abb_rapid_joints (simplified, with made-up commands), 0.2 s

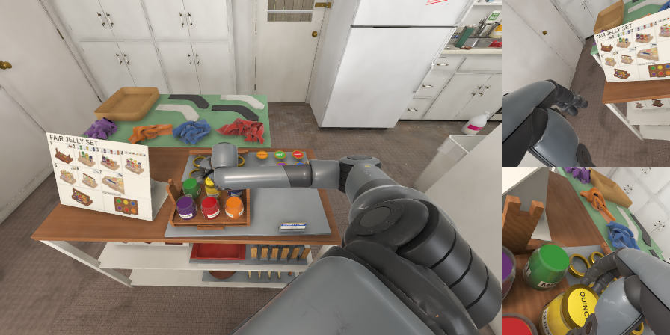R joints 31 56 -52 109 27 -61 60, 595 -191 126, 1 0 -100, 100 5 1, 58, tips 16 9 124, 27 83 125, 6 83 124, -13 41 61. L joints -2 65 43 133 77 -103 25, 416 421 444, 0 0 -100, -100 0 0, 96, tips 17 13 122, 29 -106 123, 6 -107 125, -18 -107 121. Torso joints 735. Base. Head -35 46. Camera 117 -46 691, 57 -40 -72, -57 -82 0
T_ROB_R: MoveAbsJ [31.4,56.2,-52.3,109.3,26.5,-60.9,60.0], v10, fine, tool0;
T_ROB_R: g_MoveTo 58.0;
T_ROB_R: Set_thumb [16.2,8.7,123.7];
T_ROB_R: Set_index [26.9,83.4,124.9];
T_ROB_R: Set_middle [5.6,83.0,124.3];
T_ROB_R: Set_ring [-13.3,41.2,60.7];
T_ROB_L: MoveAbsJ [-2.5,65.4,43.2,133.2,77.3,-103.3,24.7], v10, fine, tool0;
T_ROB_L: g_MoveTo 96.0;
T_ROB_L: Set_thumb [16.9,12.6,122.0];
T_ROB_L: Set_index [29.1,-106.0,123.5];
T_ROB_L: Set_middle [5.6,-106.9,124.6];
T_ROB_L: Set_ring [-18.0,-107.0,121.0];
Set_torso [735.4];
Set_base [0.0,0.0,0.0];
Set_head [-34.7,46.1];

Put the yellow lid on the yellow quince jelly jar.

T_ROB_R: MoveAbsJ [31.0,55.5,-52.8,108.1,25.6,-60.0,60.1], v50, fine, tool0;
T_ROB_R: g_MoveTo 43.3;
T_ROB_R: Set_thumb [16.1,12.7,123.8];
T_ROB_R: Set_index [26.9,81.8,124.9];
T_ROB_R: Set_middle [5.6,80.4,123.9];
T_ROB_R: Set_ring [-13.2,41.3,60.6];
Set_base [0.2,0.0,0.0];
Set_head [-34.7,46.0];
